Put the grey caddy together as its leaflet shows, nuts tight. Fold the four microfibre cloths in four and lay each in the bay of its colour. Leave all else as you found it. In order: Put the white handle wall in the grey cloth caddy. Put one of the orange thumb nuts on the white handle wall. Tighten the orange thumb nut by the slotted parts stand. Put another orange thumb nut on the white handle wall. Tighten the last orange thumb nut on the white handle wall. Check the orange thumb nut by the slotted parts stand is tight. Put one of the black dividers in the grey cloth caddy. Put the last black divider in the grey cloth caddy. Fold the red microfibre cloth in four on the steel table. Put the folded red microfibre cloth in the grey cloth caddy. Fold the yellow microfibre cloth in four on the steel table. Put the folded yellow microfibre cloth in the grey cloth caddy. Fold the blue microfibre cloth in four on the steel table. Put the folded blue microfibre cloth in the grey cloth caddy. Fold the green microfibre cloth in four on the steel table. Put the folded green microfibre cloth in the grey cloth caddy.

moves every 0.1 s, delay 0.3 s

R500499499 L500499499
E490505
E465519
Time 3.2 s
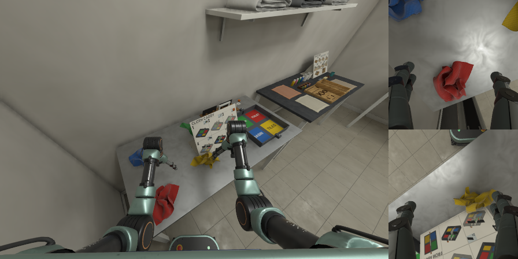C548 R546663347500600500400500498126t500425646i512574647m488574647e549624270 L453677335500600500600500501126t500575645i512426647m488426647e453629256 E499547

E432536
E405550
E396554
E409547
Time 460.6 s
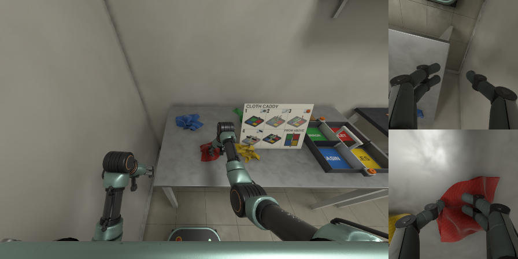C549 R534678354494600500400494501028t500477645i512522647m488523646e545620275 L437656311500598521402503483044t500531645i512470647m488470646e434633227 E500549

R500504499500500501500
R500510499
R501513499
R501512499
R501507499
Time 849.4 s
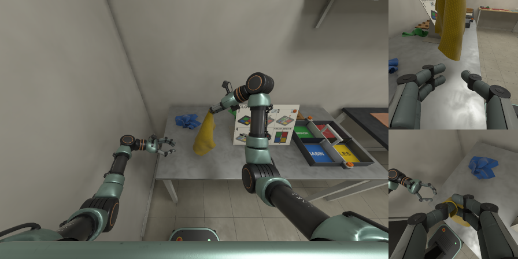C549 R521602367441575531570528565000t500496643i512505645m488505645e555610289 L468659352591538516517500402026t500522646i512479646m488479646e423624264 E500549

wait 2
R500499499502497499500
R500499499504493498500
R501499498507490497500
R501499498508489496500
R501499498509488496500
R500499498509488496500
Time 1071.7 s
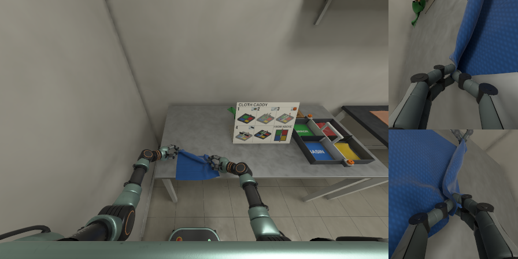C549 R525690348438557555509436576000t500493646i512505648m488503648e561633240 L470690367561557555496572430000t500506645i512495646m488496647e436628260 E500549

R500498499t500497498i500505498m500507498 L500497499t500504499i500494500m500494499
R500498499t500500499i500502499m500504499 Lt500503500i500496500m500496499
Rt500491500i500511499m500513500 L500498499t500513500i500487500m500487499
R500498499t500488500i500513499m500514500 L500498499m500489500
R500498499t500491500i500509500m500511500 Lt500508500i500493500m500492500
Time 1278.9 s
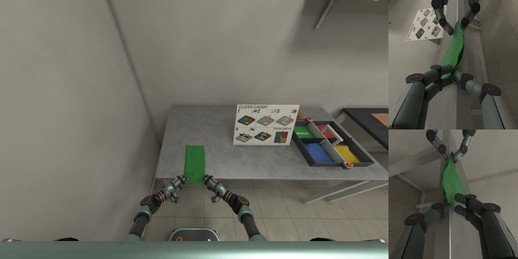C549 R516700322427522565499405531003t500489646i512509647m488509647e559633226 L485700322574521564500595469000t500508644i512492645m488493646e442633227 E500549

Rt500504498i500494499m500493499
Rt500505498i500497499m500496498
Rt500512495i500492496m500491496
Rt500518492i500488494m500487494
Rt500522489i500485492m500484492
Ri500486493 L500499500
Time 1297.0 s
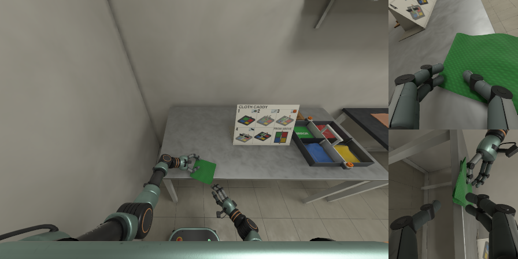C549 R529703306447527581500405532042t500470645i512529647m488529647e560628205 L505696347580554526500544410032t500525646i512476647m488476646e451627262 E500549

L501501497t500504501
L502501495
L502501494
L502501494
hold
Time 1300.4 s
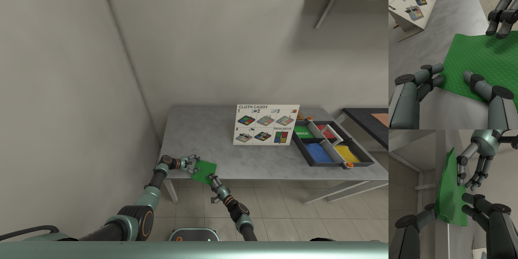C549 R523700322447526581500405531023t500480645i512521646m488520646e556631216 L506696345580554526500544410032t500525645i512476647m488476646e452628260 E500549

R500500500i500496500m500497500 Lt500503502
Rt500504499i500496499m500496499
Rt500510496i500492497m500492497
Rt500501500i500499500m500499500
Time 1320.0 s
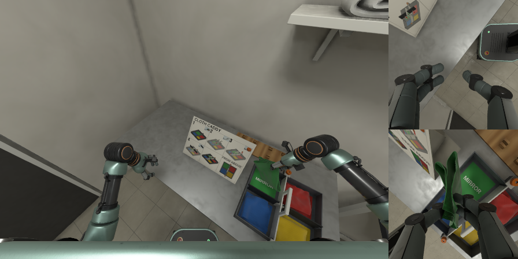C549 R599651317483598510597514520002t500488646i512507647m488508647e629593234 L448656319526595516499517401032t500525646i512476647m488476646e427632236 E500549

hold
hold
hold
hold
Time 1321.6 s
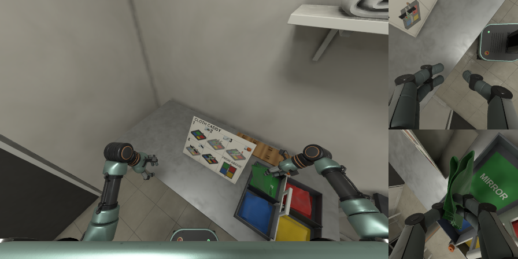C549 R598670318451587501586548517002t500488646i512506647m488508647e618607238 L448656319526595516499517401032t500525646i512476647m488476646e426632236 E500549

R499499499
hold
hold
hold
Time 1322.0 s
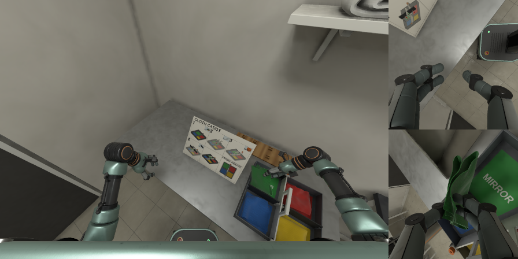C549 R598673318446584500583553516002t500488646i512506647m488508647e616609240 L448656319526595516499517401032t500525646i512476647m488476646e426632236 E500549

hold
hold
hold
R503503500500500501500
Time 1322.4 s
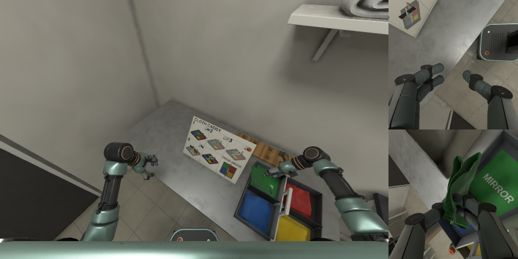C549 R598673318447585500583553516002t500488646i512506647m488508647e616609240 L448656319526595516499517401032t500525646i512476647m488476646e426632236 E500549

R507508500500500502500
R512512501499500502500
R516512503499500502500
R519511503
R519510503
R518510503
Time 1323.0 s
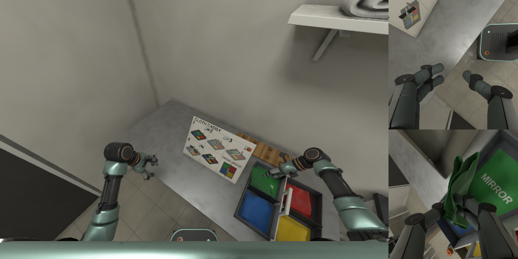C549 R602677318444583500582555516002t500488646i512506647m488508647e614610245 L448656319526595516499517401032t500525646i512476647m488476646e426632236 E500549

R518511503501500498500
R517512502501500496500
R515512503501500495500
R512512503501500494500
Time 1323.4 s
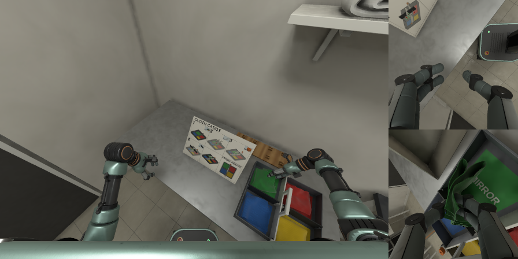C549 R610681320443582499581556516002t500488646i512506647m488508647e612610251 L448656319526595516499517401032t500525646i512476647m488476646e426632236 E500549

R510511502501500493500t500514494i500490495m500490496
R509512501501500492500t500513495i500491496m500491497
R508511501501500491500
R507511501501500491500m500491496
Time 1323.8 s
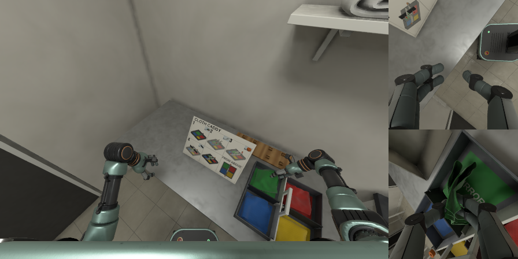C549 R616687321449586500585550516002t500488646i512506647m488508647e611610255 L448656319526595516499517401032t500525646i512476647m488476646e426632236 E500549

R506511501501499492500
R505511501501499492500
R504510501501500492500
R503510500501500492500
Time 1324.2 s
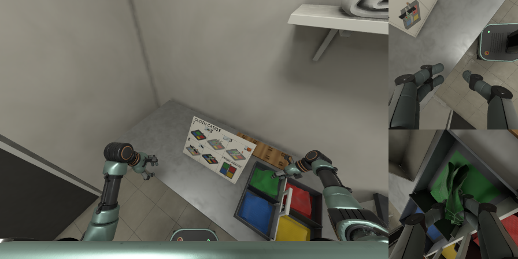C549 R620692322460592501590539517002t500488646i512507647m488508647e609611255 L448656319526595516499517401032t500525646i512476647m488476646e426632236 E500549

R503510500501500492500
R503510500501500492500
R504510500501500491500
R503508500501500493500
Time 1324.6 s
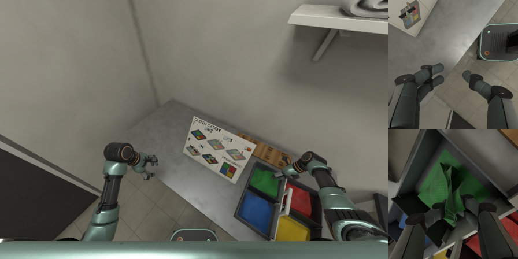C549 R622697323470595502594529518002t500488646i512507647m488508647e607613254 L448656319526595516499517401032t500525646i512476647m488476646e426632236 E500549

R502505499501500495500
R501502499
hold
R499499499500500499500
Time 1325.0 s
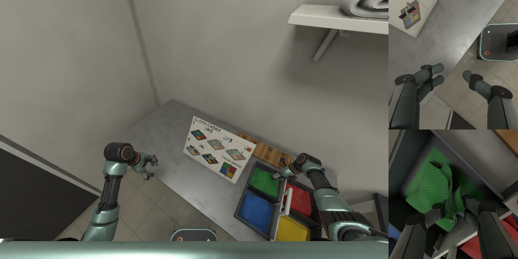C549 R624701323480598503596519519002t500488646i512507647m488508647e605615254 L448656319526595516499517401032t500525646i512476647m488476646e426632236 E500549

hold
hold
hold
hold
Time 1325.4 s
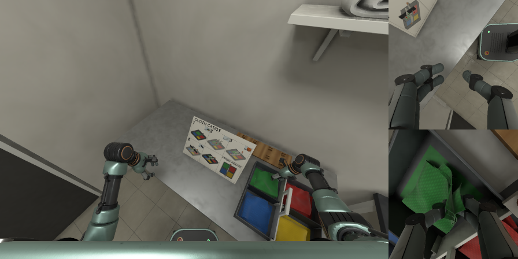C549 R624702323482598504597517519002t500489646i512507647m488508647e605615253 L448656319526595516499517401032t500525646i512476647m488476646e426632236 E500549

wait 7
Rt500512495i500491496m500491496
R500498500t500507496i500496497m500496497
Rt500501499i500503499m500502499
Rt500497499i500505499m500504499
Ri500505500m500504500
Rt500497500i500504500m500503500
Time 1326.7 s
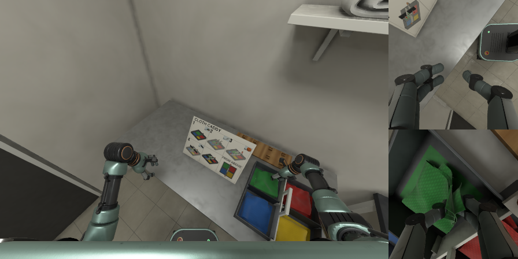C549 R624702324482598504597517519002t500489646i512508647m488509647e605615254 L448656319526595516499517401032t500525646i512476647m488476646e426632236 E500549

Ri500502500
hold
Rt500497500i500503500m500503500
hold
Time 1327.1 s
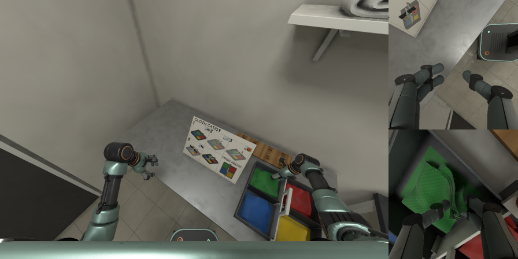C549 R625702324482598504597517519011t500485646i512513647m488513647e605615254 L448656319526595516499517401032t500525646i512476647m488476646e426632236 E500549

R500498499
hold
Rt500498500i500502500m500502500
Rm500502500
R500498499
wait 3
R501493499
R502487499
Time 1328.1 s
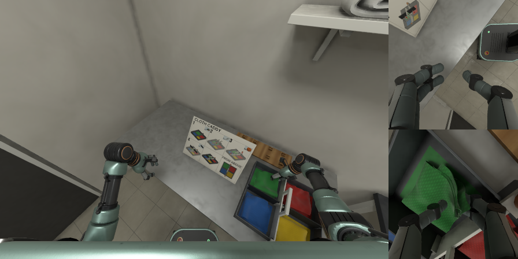C549 R625702324482598504597517519019t500481646i512518647m488518647e605615253 L448656319526595516499517401032t500525646i512476647m488476646e426632236 E500549

R506482500
R507481500500500501500
R507479501
R505478500
R503477500
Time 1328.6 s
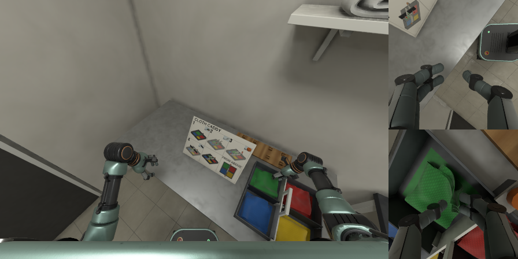C549 R627697324482598504597517519019t500481646i512518647m488518647e608613252 L448656319526595516499517401032t500525646i512476647m488476646e426632236 E500549

R501476499
R498476499
R495478498
R493478498
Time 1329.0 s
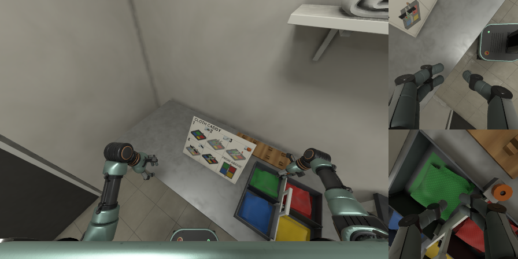C549 R629688324481598504597518519019t500481646i512518647m488518647e613610250 L448656319526595516499517401032t500525646i512476647m488476646e426632236 E500549

R493478498
R494481498
R496486498
R497492498
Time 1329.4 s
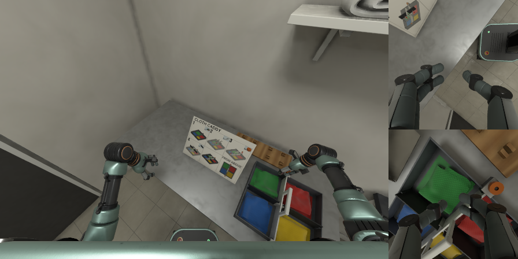C549 R627679324481598504597518519019t500481646i512518647m488518647e616607246 L448656319526595516499517401032t500525646i512476647m488476646e426632236 E500549

hold
hold
hold
hold
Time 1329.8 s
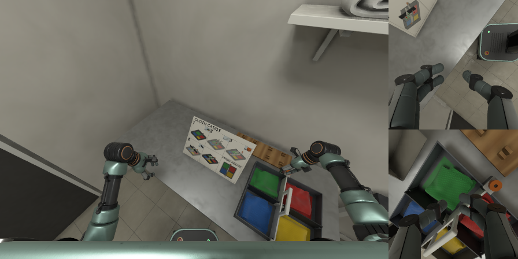C549 R626675324481598504597518519019t500481646i512518647m488518647e618606245 L448656319526595516499517401032t500525646i512476647m488476646e426632236 E500549

R498489498500500498500t500497500i500503500m500503500 Lt500504500i500497500m500496500
R495479496501500497500t500496500i500504500m500504500 Li500496500
R493469494501500496500t500493500i500507500m500507500 Lt500507500i500493500m500493500
R490467493501500496500t500497500i500504500m500503500 Lt500503500i500496500m500496500
R484470493501497495500t500491500i500509500m500509500 Lt500507500i500492500m500492500
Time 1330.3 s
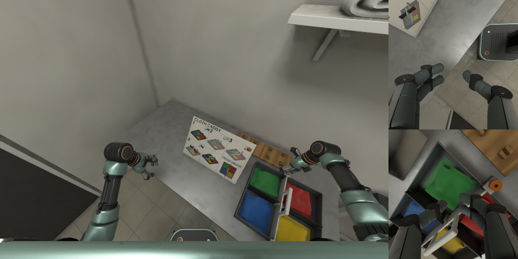C549 R625672323483598504597516519022t500480646i512519647m488519647e620604243 L448656319526595516499517401035t500527646i512475647m488475646e426632236 E500549

R477477494501495496500t500497500i500504500m500504500 Lt500504500i500496500m500496500
R470484495501493496500t500489500i500511500m500511500 Lt500509500i500492500m500492500
R465489496501491497500t500497500i500503500m500503500 Lt500504500i500497500m500497500
R463491495501490497500t500490500i500510500m500510500 Lt500509500i500491500m500491500
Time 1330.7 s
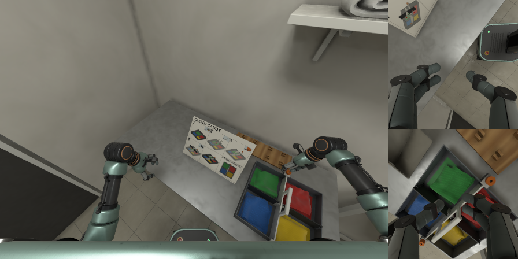C549 R620661321489599505597510521036t500473646i512526647m488526647e625598239 L448656319526595516499517401048t500533646i512468647m488468646e426632236 E500549

R463492495501490497500t500497500i500503500m500503500 Lt500503500i500496500m500496500
R463492495501490497500t500489500i500511500m500511500 Lt500509500i500490500m500490500
R463492495501490497500t500497500i500503500m500503500 Lt500503500i500496500m500496500
R469492496501491497500t500490500i500510500m500510500 Lt500509500i500491500m500491500
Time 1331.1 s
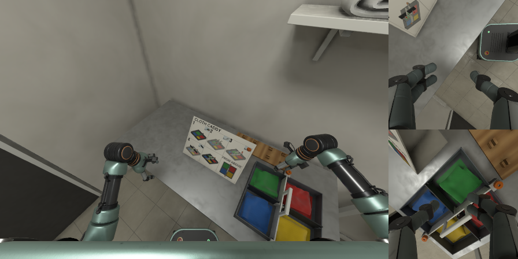C549 R607656320493600506594504533052t500465646i512534647m488534647e621603238 L448656319526595516499517401062t500541646i512461647m488461647e427632236 E500549

R477494497500494498500t500489500i500511500m500511500
R488497498500497499500
hold
R500499499i500503499
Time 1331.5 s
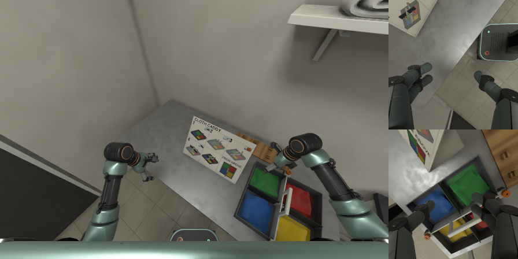C549 R595654318497600507590500544064t500459646i512540647m488540647e614611239 L448656319526595516499517401074t500546646i512455647m488455647e427632236 E500549

L500499499m500499500
B500500499
B496501493
B490503481
